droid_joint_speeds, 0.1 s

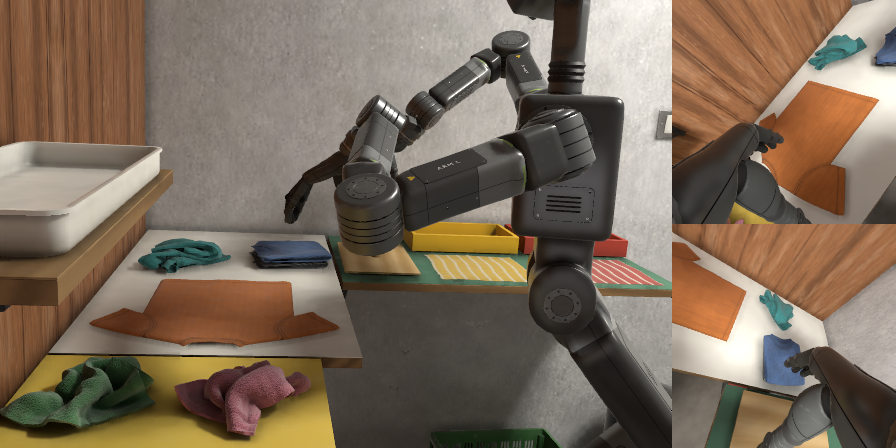R joints -21 125 14 134 64 -43 78, 395 -283 1023, 0 0 -100, 100 0 0, 96, tips 15 -12 123, 21 106 124, 4 106 125, -13 107 122, -28 104 102. L joints 68 34 -60 127 44 -106 72, 424 103 1017, 0 0 -100, -100 0 0, 96, tips 15 12 123, 21 -106 124, 4 -106 125, -13 -107 122, -28 -104 102. Torso joints 315. Base. Camera 89 1382 1283, 23 -95 -20, -97 -24 5

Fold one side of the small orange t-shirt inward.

[-0.02, 0.01, 0.01, -0.01, 0.00, 0.01, 0.00, 0.00, 0.000, 0.000, 0.000, 0.000, 0.000, 0.000, 0.000, 0.000, 0.000, 0.000, 0.000, 0.000, 0.000, 0.000, 0.000, 0.00, 0.00, 0.00, -0.01, 0.00, 0.01, -0.01, 0.00, 0.000, 0.000, 0.000, 0.000, 0.000, 0.000, 0.000, 0.000, 0.000, 0.000, 0.000, 0.000, 0.000, 0.000, 0.000, 0.000, 0.114, -0.158, 0.52]
